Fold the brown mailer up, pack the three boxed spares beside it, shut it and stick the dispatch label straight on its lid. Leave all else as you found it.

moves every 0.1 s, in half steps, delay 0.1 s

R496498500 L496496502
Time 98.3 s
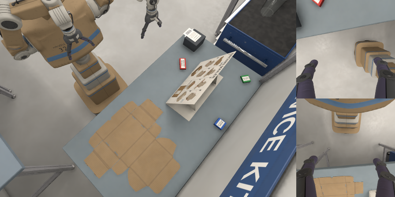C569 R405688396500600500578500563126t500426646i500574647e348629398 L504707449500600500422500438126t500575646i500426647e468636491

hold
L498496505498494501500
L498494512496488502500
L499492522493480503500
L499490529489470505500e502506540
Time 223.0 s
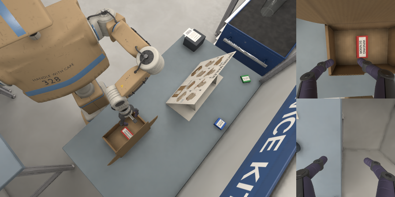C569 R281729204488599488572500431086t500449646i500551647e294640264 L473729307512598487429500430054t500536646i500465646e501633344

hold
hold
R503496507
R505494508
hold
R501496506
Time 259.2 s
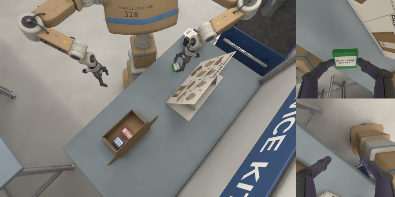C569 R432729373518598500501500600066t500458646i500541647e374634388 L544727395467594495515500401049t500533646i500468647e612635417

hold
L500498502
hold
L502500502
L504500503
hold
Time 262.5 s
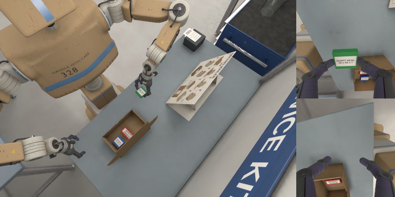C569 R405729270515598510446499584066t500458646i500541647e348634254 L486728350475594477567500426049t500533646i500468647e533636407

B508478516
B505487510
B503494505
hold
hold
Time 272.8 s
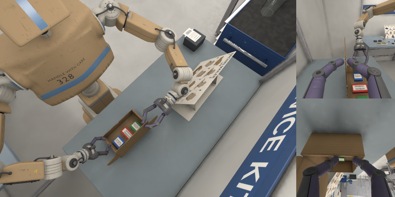C569 R438736276548576544431500573031t500476646i500524646e357652242 L495689293428517432431499573003t500510646i500490647e520663394

Lt500498499i500503499
Lt500491495i500513493
Rt500498501i500500501 Lt500484491i500523487
L497496503497500497500t500481489i500527483
L493498510487500487500t500482490i500526485
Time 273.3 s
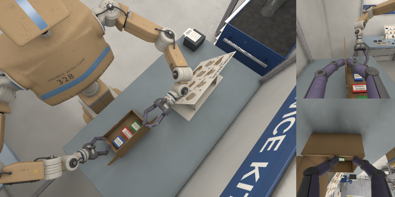C569 R438736276548576544432501573031t500476646i500524646e357652242 L495689293428518432431500573000t500507645i500493646e520663394

R497510503 L486500517476500476500
L478504526463500464500i500526485
Rt500497501 L475510531450500454500
L473522533443500447500
L475534531439502440500
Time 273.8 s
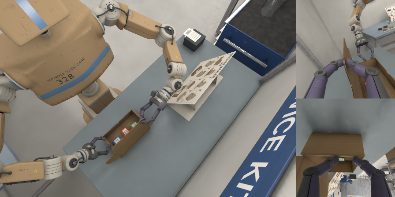C569 R438736276548576544432501573031t500476646i500523646e357652242 L490690298434515427438543565000t500507645i500493646e520667404

Ri500501501 L478548529438504431500
L485560521440506424500
Ri500502501 L490566516444508417500e500502511
L497562509447508414500e503494503
L501554501451504416500
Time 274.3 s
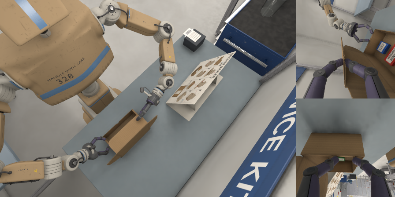C569 R438736276548576544431500573031t500476646i500524647e358652242 L485702302440515422498598521000t500504644i500490647e520671412

L507552496452500414500
L511546491454494418500
Rt500496501 L515540487457490427500
L515534484461490437500
L514528486468492449500t500483490
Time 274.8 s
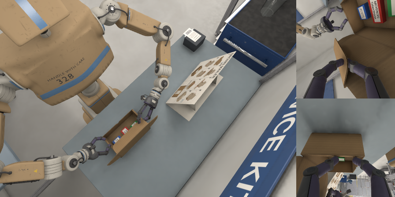C569 R438736276548576544431500573031t500476646i500524646e358652242 L489712299455516412561577483000t500505645i500490647e517675413

L508520491481494471500
L501510499499496493500
Ri500502501 L490496513524502527500
L482482521546508559500e518468504
L480468523557510581500e518468498
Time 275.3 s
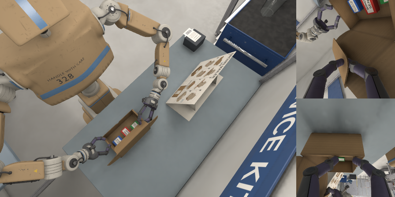C569 R438736276548576544431500573031t500476646i500524646e358652242 L488711300453517413554583487000t500505645i500490647e518674413

Rt500496501 L483460520560508590500e511478497
L490452516558502593500i500527485e506488494
L497450509553498588500t500486493i500521490
L501460504542496569500t500495498i500507497
R496506501 L507472504532496548500t500501500i500499500
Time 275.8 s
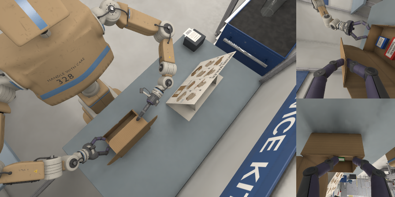C569 R438736276548576545431500573031t500476646i500524646e358652242 L485700303439514422482593531000t500505645i500491647e519671413

R496494501 L510484507517498528500t500504500i500497500
R496482499t500496501 L513490513509500514500t500500499i500500499
R487468476 L520496522503500506500t500501500i500499500
R474462452499498499500t500502500i500499500 L527496532t500509500i500492500
R474462441t500503499i500499499 L537496542t500518501i500486500
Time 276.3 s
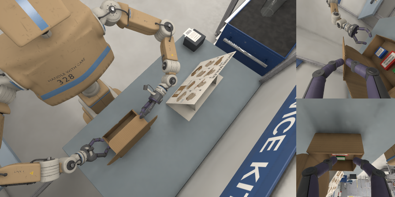C569 R435731270547577544431501573036t500472647i500525647e353648242 L491698307438512423469587538005t500509645i500488647e520670416

R481462437501498499500 L547498546497502494500t500515501i500488500
R495458436 L544498535488508466500i500493500
R505456438500498497500 L536498521477514438500t500502500
R515454439 L533498512469522423500
R523454445 L530502512471526421500
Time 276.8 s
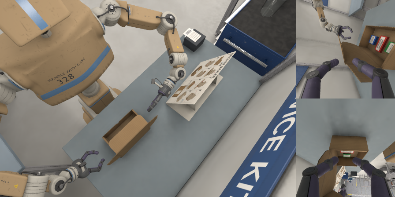C569 R434722255548575545430502572032t500475646i500524646e351643241 L501698314438522425500596528031t500524646i500476647e522663420

R532454450499498499500 L528504508471530421500
R535456456 L528508508471534424500
R522472474 L526512505474538427500
L524516501472542425500e509448456
R499498501 L518518498472546428500
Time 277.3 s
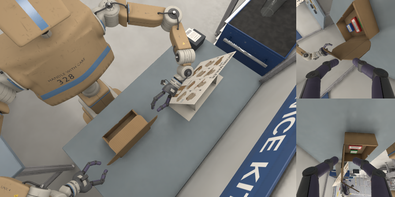C569 R442712244548575545430502571032t500475646i500524646e361637242 L510703316441549436571569487031t500524646i500476647e526648413

L516520496475548431500
L511522491477552432500
L508526489477556435500
L504526487478558439500
L501524487481558442500
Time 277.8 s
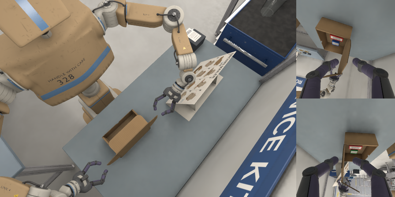C569 R442713244548575545430502571032t500475646i500524646e361638242 L513710313448569450577513438031t500524646i500476647e526638399

L499514493488538463500
hold
L497498503500502497500
hold
hold
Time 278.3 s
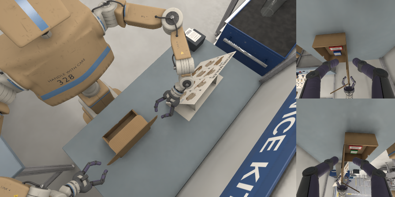C569 R441713244548575545430502571032t500475646i500524646e361638242 L513712312452575455567498425031t500524646i500476647e524635395

L499498501
R506502511503498497500t500504500i500495500 L489502497497500500500t500495500i500505500
R521510524506492491500 L470510490492498503500
R530514532506492489500i500498500 L462516485489498506500t500495500i500505500
R530514532504496490500t500508497i500488496 L469514481490500507500t500495500i500505500
R523512525504498493500t500504500i500496500 L474510480493500507500t500495500i500505500
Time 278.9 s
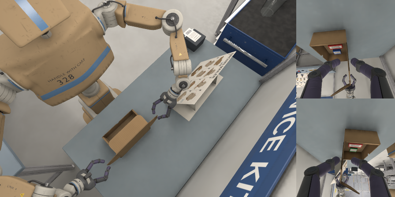C569 R446715248550571550427504568024t500479646i500520646e364642242 L508715309450571451567496426021t500519646i500481647e525640395

R514506517504500496500t500507500i500496500 L483506486496500504500t500495500i500505500
R506502511503500497500t500506499i500492498 L490502493t500495500i500505500
Rt500517493i500475488 L494498500t500495500i500505500
R499496504t500525485i500462476 Lt500495500i500505500
Rt500523486i500468478 Lt500495500i500506500
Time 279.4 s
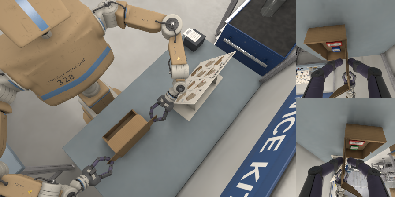C569 R449717251552568552427504568001t500490643i500507643e365644242 L505717306448568449567496426008t500512646i500487647e524642393

Rt500524486i500469479 Lt500500499i500506500
Rt500523487 Lt500502500i500506500
R494500506501520499500e470506496 L496500504499482501500t500491496i500512494
R492502511503552497500e416520494 L489502509496448501500t500478490i500527483e511514564
R486502520503576494500e391532500 L482502516494424503500t500469481i500537470e511526586
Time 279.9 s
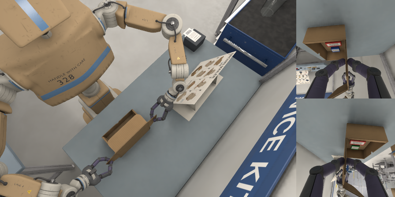C569 R450717252557568547434504575000t500492643i500505642e357645242 L505717306453568444574496433000t500510646i500495646e526643400

R483502526504588490500 L476500519490412504500t500470481i500538469e505536578
R485502527505584486500 L475500517486418506500i500539470e498544551
R488502530505576483500 L470500513482426504500e492556526
R490502533503560480500 L469502509480442503500t500470481i500538471
R492504534501542479500 L465502507479458502500
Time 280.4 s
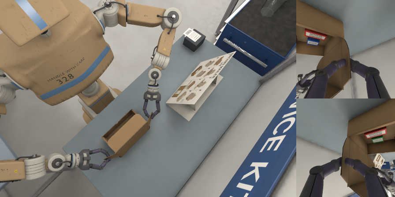C569 R447717256579561503493505600000t500491643i500505642e340653244 L500717309496560420600495491000t500508646i500495645e526652412

R495504534505530477500 L463502506477470506500
R500504534515522476500 L465502499476480516500
R505504535525518474500 L465504493473484524500
R510506535531514474500 L467504490472486529500
R512508534534512474500 L467506490472488531500
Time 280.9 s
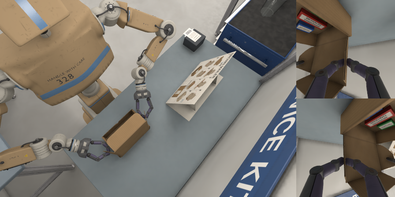C569 R446718264588546485520493598000t500491643i500504642e337666249 L493718310513546412598508519000t500507645i500495646e520669414

R509510534532508476500 L469508492475492531500t500472482i500540468
R502514530528508480500i500467476 L469512498481494529500
R495518528521506487500 L470516505488494521500t500474484i500541468
R489524526515504493500 L469522509493498516500e482526496
R488528524511502497500t500521488i500465473 L469526512494500511500e486520497
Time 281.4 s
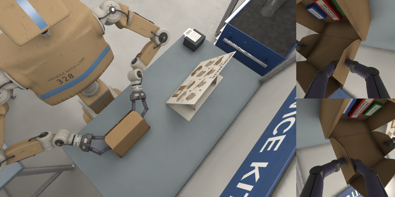C569 R447721271594532487525463589000t500493642i500507645e337677254 L486721310513533407589537526000t500505644i500492647e513682415

R483534523 L470532513499504507500e486520500
R483536520501498501500 L472534512501506504500e490516502
R485536516497496503500 L476534510503508500500
R487532510493494504500t500520489i500464472e504506504 L480534509504510496500
R490524507e506500500 L485526507503510497500
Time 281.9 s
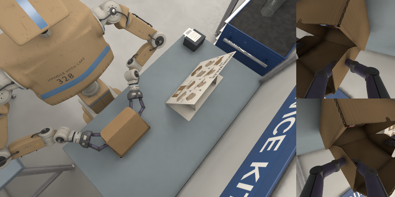C569 R443728275594533487526462589000t500493642i500507645e336681257 L483728313514533407589537527000t500505644i500492647e509687416

R496512504499496501500 L489514503t500475485i500542467
hold
Rt500519490i500463471
R500500503501500501500
hold
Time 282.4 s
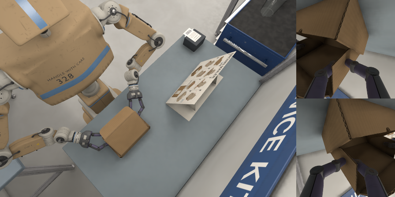C569 R442731276593534487525465590000t500494642i500507645e336681257 L482731315513533407590534525000t500505644i500492647e509687416

hold
Lt500487494i500525486
L492504500t500501500i500501500
Rt500518490i500463469 L490504504t500502500i500498500
R500500503 L489504509t500504500i500496500
L485502516t500511501i500489499
L480502523t500518501i500484498
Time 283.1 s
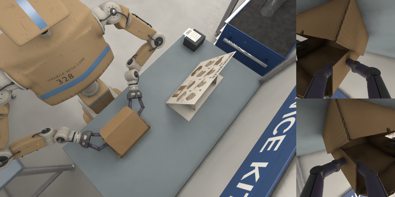C569 R442731276593534487525465590000t500493642i500507645e337682257 L481732316512534407590536524004t500510644i500489648e508687417

L476502533t500518501i500489499
L478500540t500507501i500496500
L498496548t500511500i500489500
L520488554501502499500t500512500i500485500
L527470552507512496500t500512500
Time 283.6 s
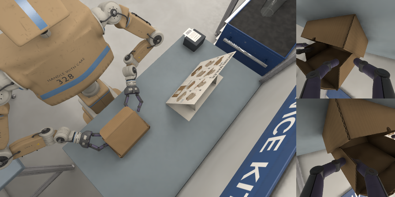C569 R442731276593534487525465590000t500493642i500507645e337682257 L478732326511534407590536523040t500530646i500473647e508686426

L523450545513524493500
Rt500518491i500462468 L516436532515532490500e553386543
L510428521517534488500
L504426507518532490500
L499426496518534490500
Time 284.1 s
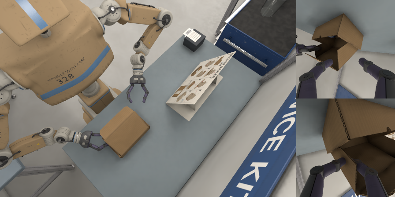C569 R442731276593534487525465590000t500493642i500507645e336682257 L482718335493546411596526506060t500539646i500462646e519659437

L494430483518534490500
L491436472518534490500
L487442462520532491500
Rt500517492i500462467e500498497 L484450454521532490500e526426405
L480460446521532487500e517428388
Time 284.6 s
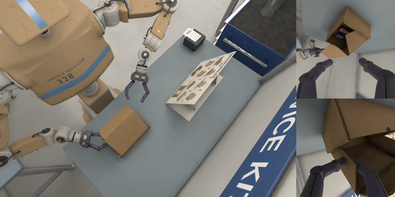C569 R442731276593534487525465590000t500493642i500507645e337682257 L479702328473560425596519481060t500539646i500462646e526641425

L474472444518532487500e506438385
L470484442518532490500
L470496442518532490500
L468512444517532488500
L468520447517530488500
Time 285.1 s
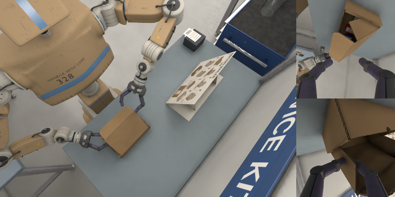C569 R442731276593534487525465590000t500493642i500507645e337682257 L472699314461575446588514455060t500539646i500462646e524629395

Ri500462466 L468530452517530488500
L468538458517530488500
L471546466517530488500
Rt500512495i500468476 L476546473515528490500
R499500504t500504498i500488493 L482534490510518493500
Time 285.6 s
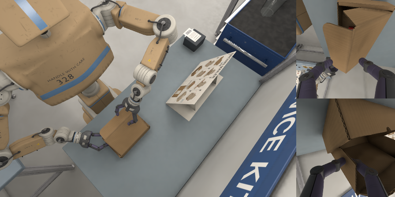C569 R442731276593534487525465590000t500493642i500507645e336682257 L465708303457585469576515436060t500539646i500462646e515628374

R496502504t500499500i500501500 L489520506
R494502506t500497500i500503500
R492502509t500495501i500504500 L499500507
R485502513t500486502i500513500
R478502517t500484503i500513501
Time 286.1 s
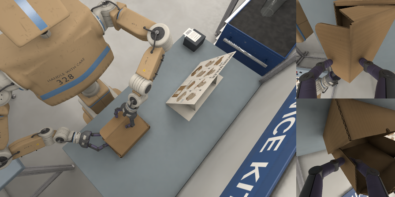C569 R440732276593534488525465590006t500488643i500511645e335682258 L462714302457587476571516431060t500539646i500462646e511630368

R469500523t500489502i500510501
R462500524t500494501i500508501
R453496502t500486501i500517501
R450492479497496500500t500494500i500508500
R464490465489474503500t500485500i500516500
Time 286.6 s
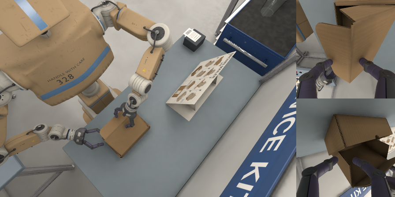C569 R430732279593534488525465590044t500469646i500529647e327678259 L462714302458587476571516431061t500540646i500462646e511630368

R481492462482452507500t500479500i500522500 Lt500499501
R495498459476442510500t500466500i500533500
R505504460475440512500t500466500i500531501 L500498503
R514508463476440513500t500478499i500524499 Lt500499500
R518510464476438513500 Lt500499500
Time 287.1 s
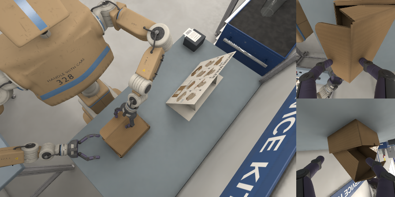C569 R428733269589541521485483597119t500430647i500566648e327662250 L462714302458587476571516431060t500539647i500462646e511630368

R524512467476438513500e583474464
R528512471476440513500
R529512473475438512500
R527512478478444512500
R520504486485464507500 Lt500499499
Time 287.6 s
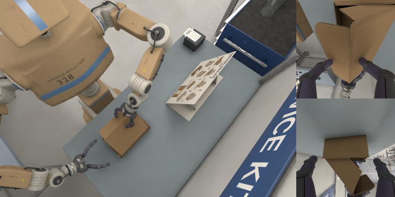C569 R433738261563557553436498577126t500426646i500574647e351657243 L462714302458587476571516431060t500539647i500462646e511630368

hold
hold
hold
R501498504499500501500
hold
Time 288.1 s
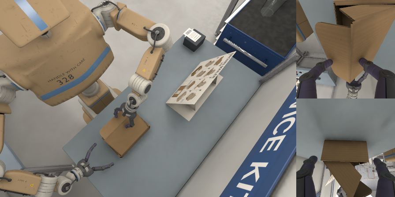C569 R434738260555561557429500570126t500426646i500574647e355656243 L462714302458587476571515431060t500539646i500462646e511630368

L503498503
L504498504
hold
Lt500499501
hold
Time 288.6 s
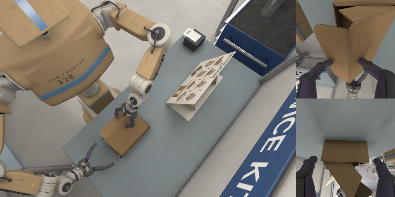C569 R435738260555561557429500570126t500426646i500574647e355656243 L463714302458587476571516431060t500538646i500462646e511630368

Lt500500501
Rt500499500i500501500
Rt500492496i500508496
Rt500482489i500518490
Rt500476483i500524484
Rt500480484i500522485
Rt500489490 L499500504t500500499
hold
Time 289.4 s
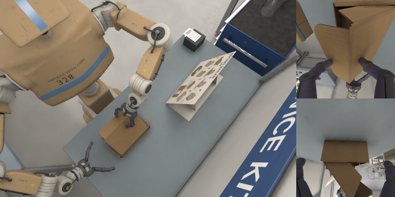C569 R435738260555561557429500570126t500400629i500598632e355656243 L463714302458587476571515431060t500539647i500462646e511630368

hold
hold
R521512524
R543530545499498499500
R547536552
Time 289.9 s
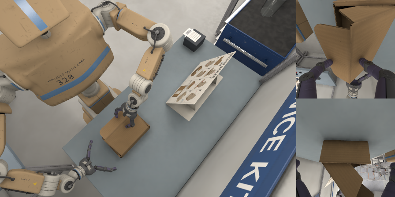C569 R439742264555561557428500569126t500399627i500602629e359659244 L462714302458587476571515431060t500539646i500462646e511630368

R542534546t500506505i500493504
R530524535t500512510i500487508 Lt500500501
R519514524
R509504514t500513510i500489508
Rt500512509i500490507 Lt500499500
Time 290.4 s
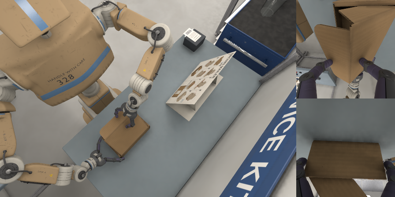C569 R446748272555561557428500569126t500411637i500590637e366664247 L462714302458587476571515431061t500539646i500462646e511630368

Rt500505503i500492505
Rt500502500i500490504
Rt500503500i500487505
Rt500508504i500485507
Rt500509505i500486507
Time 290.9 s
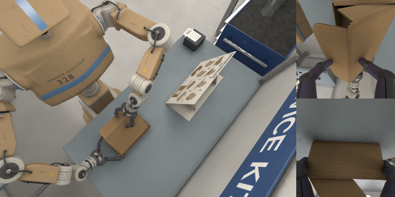C569 R446748272555561557428500569126t500413638i500586638e366664247 L462714302458587476571516431060t500539646i500462646e511630368

Rt500510505i500485507
Rt500510505i500483508
Rt500511505i500481508
Ri500479509
R501498504t500512506i500478509
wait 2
L497502509486500486500e503490506
L496508513473498473500e506484511
L497512511473498473500e504494507
L501514507480498478500e500510497
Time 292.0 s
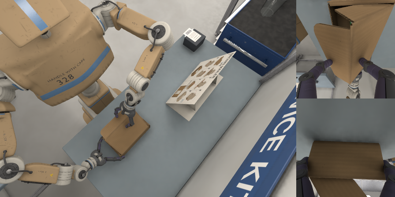C569 R446748272555561557428500569126t500415639i500586639e366664247 L462715303466588467572502431061t500539646i500462646e512628369

L504520501483500480500e497518492
L504526499484500485500e496522490
L507532499489500489500e496526490
L508534497493500493500
L508532497494500494500
